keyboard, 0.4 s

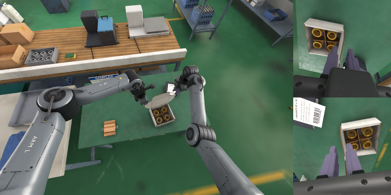R 215 705 409, -18 98 -7, 33 0 -94, 20. L -12 705 328, 20 98 7, -33 0 94, 20. Base. Head 0 63. Camera 1745, 0 89 45, 100 0 0

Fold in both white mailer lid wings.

R> a3 f40 s2 L> d11 f38 w6
